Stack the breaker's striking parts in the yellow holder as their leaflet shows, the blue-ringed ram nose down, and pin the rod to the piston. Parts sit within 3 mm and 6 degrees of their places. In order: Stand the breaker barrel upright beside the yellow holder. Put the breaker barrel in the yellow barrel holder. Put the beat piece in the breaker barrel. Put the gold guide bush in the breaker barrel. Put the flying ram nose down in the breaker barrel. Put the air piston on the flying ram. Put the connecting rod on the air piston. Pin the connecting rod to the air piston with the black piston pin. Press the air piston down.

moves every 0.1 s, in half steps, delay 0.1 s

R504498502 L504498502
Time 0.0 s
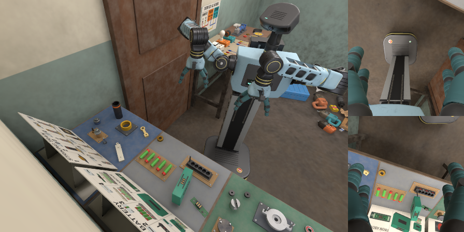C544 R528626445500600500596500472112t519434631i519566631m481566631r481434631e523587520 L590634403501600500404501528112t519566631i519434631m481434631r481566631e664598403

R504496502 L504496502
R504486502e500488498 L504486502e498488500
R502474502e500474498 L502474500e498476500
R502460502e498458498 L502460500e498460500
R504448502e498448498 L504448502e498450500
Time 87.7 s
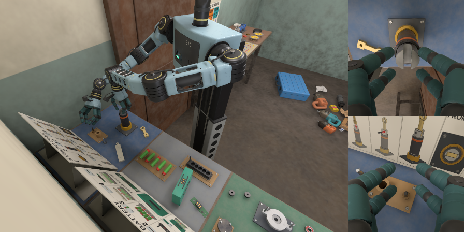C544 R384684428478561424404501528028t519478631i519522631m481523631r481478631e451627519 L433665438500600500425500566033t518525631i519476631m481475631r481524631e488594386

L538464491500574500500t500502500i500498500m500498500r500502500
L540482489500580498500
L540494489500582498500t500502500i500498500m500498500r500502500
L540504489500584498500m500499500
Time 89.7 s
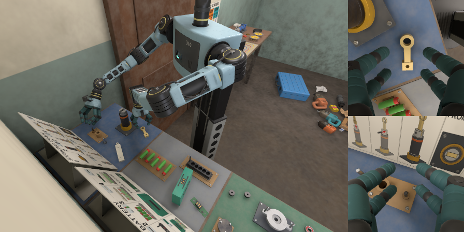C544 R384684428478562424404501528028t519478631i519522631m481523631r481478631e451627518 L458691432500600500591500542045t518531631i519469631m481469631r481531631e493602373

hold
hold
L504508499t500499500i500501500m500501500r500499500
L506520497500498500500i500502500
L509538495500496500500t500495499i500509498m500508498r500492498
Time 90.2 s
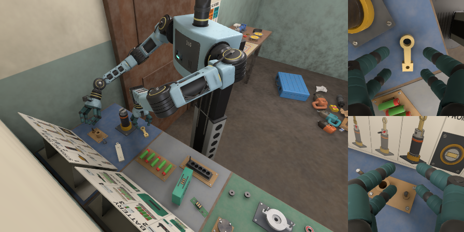C544 R384684428478561424404501528028t519478631i519522631m481523631r481478631e451627518 L458692432500600500591500542045t518531631i519470631m481469631r481531631e493602374

L509548495500494500500t500496500i500503500m500504500r500496500
L508552497t500494499i500508498m500509498r500492498
L506548499t500501500i500500501m500499500r500501500
L504540499t500500501i500499500m500499500r500501500
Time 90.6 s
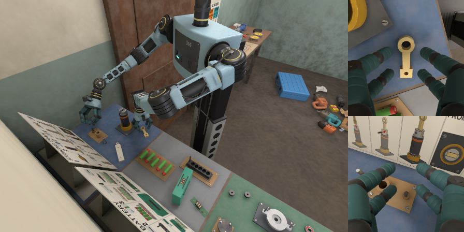C544 R384684428478562424404501528028t519478631i519522631m481523631r481478631e451627518 L459700431501600500590499545033t518525631i519476630m481476630r481524630e494607376

L502530498502502502500t500496501i500503501m500503501r500497501
Lt500496500m500503501r500497501
L502508500500498502500t500494500m500504501r500496501
Lt500494500i500505500m500504500r500496500
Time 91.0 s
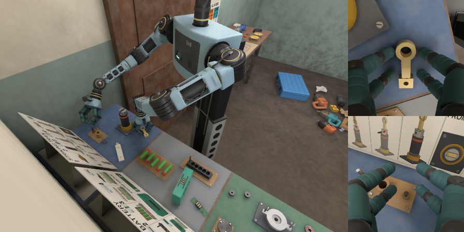C544 R384684428478562424404501528028t519478631i519522631m481523631r481478631e451627518 L459705431500600500590500544028t518523631i519478631m481477631r481523631e495609377

L504502499500498500500i500505500m500505500r500495500
L504502499t500494500i500506500m500505500r500495500
Lt500499499i500501499m500505500r500495500
Li500501499m500505500r500495500
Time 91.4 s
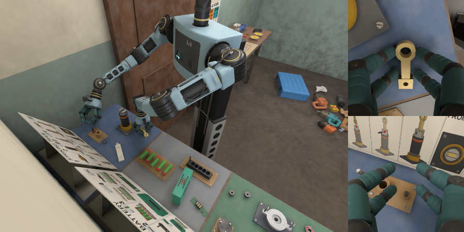C544 R384683428478561424404500528028t519478631i519522631m481523631r481478631e451627518 L459704431500600500589500545024t518519632i519479632m481482631r481518631e495609377

Lt500500499m500505500r500495500
Lm500505500r500495500
Lm500505500r500495500
Li500501500m500506500r500495500
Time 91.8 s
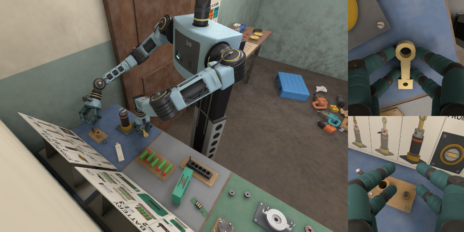C544 R384684428478561424404501528028t519478631i519522631m481523631r481478631e451627518 L459704431500600500589500545025t518520631i519479631m481485631r481513631e495609377

L506500499t500497499i500505499m500505498r500496498
Lt500491497i500515495m500515494r500486494
L504500499t500485494i500524490m500525487r500478488
Lt500484493i500526488m500526486r500476486
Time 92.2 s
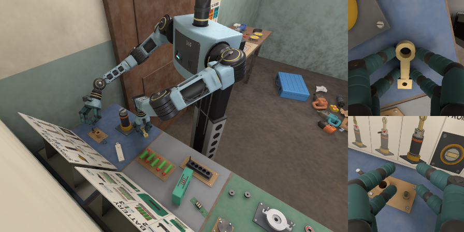C544 R384684428478561424404501528028t519478631i519522631m481523631r481478631e451627518 L459705431500600500589500545022t518518630i519480631m481486631r481511631e495609377

Lt500484494i500525489m500525487r500476487
Lt500485494
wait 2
L502484500
L502464500
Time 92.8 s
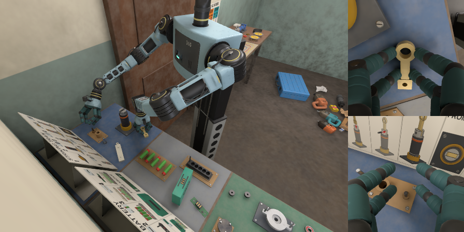C544 R384684428478561424404501528028t519478631i519522631m481523631r481478631e451627518 L459704431500600500589500545021t518517630i519481631m481487631r481511631e495609377

L500436500503498504500
L496412501507496509500
L488392502512492516500
L481382504516488520500
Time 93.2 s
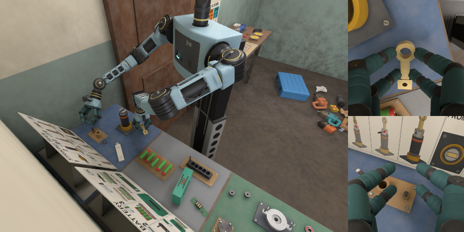C544 R384684428478561424404501528028t519478631i519522631m481523631r481478631e451627518 L458694432497600502589502546021t518517630i519481631m481487631r481511631e494602371

L469378508525484527500
L460382511532482534500
L452392512539478541500
L450406514546476546500
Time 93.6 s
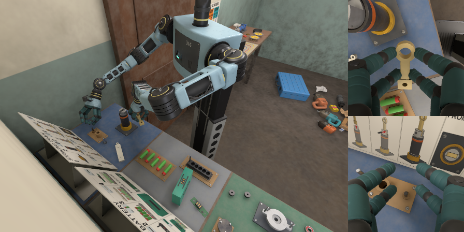C544 R384684428478561424404501528028t519478631i519522631m481523631r481478631e451627518 L452674433480597515583509555020t518517630i519481631m481487631r481511631e498594360

L450420514552476547500
L448432513554476547500
L448444515557478546500
L446454515559480546500
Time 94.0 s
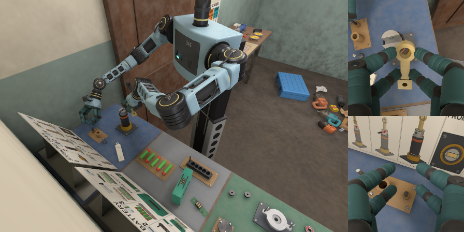C544 R384684428478561424404501528028t519478631i519522631m481523631r481478631e451627519 L443661436453580536572512569020t518517630i519481631m481487631r481511630e506598351

L445466517559482544500
L448476515555484539500
L458492511544488532500e562604520
L473506505533492524500e561600528
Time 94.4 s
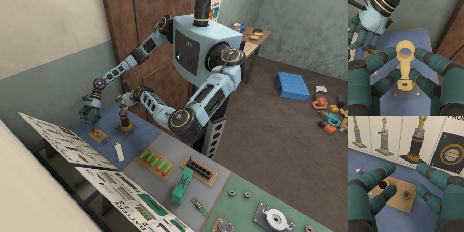C544 R384684428478562424404501528028t519478631i519522631m481523631r481478631e451627519 L433654440433553552563503578020t518517630i519481631m481487631r481511630e515613351

L488510500e549574525
Le530544516
L500504498503498504500
L502502498
